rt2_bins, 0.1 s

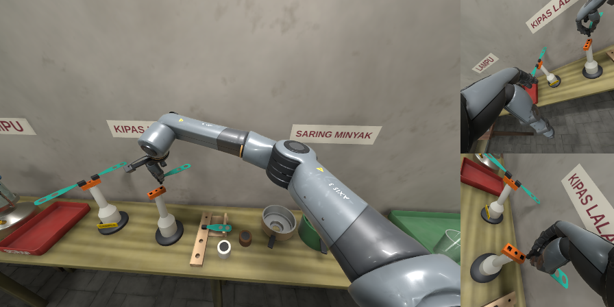R 648 113 325, 9 -11 -99, 87 49 2, 9, tips 17 35 122, 25 61 124, 6 60 124, -14 43 56. L 406 431 453, 0 0 -100, -100 0 0, 96, tips 17 13 122, 29 -106 123, 6 -107 125, -18 -107 121. Base. Camera 137 -23 697, 83 -23 -51, -26 -96 0

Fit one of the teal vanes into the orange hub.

0 128 129 125 128 128 128 255 128 128 128 128 128 128 128 128 128 128 128 128 128 128 128 128 128 128 0 128 128 128 128 128 128 128 128 128 128 128 128 128 128 128
